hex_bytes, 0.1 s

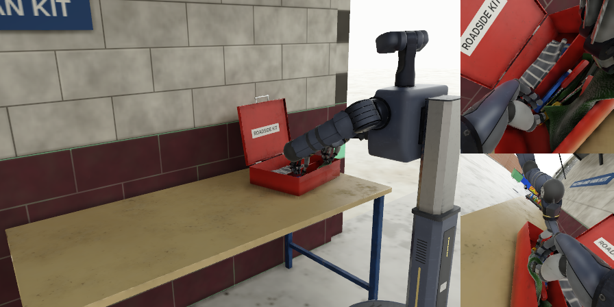R 508 571 1927, -34 92 -20, -79 -39 -47, 1, tips 15 42 122, 20 58 125, 4 57 125, -12 53 122, -28 55 109. L 350 619 1896, -11 99 -1, 50 4 -87, 17, tips 15 -31 125, 21 -63 126, 4 -64 127, -13 -63 122, -28 -64 110. Base. Camera 697, -1 25 97, 100 4 0

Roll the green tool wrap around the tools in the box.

800800800800800800FFF80080080080080080080080080080080080080080080080A7E780875280B7D5B5A8008008008007E97F28008008008007E6800800800800800800800
